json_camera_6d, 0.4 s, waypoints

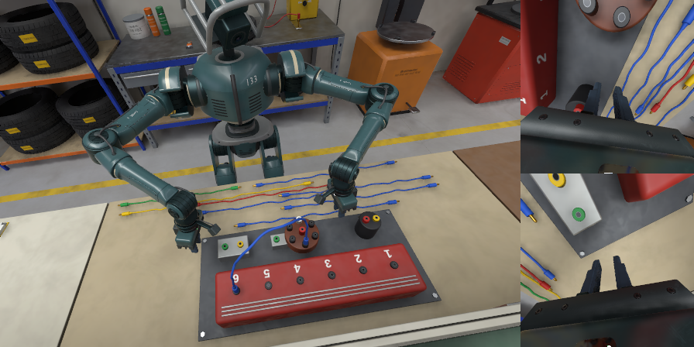R -209 232 757, -2 72 70, -9 69 -72, 23. L 273 128 808, 17 66 73, -23 -69 68, 23. Base. Camera 832, -8 -64 -76
{"right": {"position": [-0.209, 0.232, 0.757], "rotation": [0.995, 0.081, -0.052, -0.093, 0.691, -0.717], "gripper": 0.023}, "left": {"position": [0.273, 0.128, 0.808], "rotation": [-0.957, 0.287, -0.030, -0.230, -0.695, 0.681], "gripper": 0.023}, "base": [0.000, 0.000, 0.000]}

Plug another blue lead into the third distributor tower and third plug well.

{"right": {"position": [-0.240, 0.209, 0.823], "rotation": [0.910, 0.246, 0.335, 0.061, 0.718, -0.693], "gripper": 0.023}, "left": {"position": [0.304, 0.112, 0.854], "rotation": [-0.822, 0.476, 0.313, -0.166, -0.726, 0.667], "gripper": 0.023}, "base": [0.000, 0.000, 0.000]}
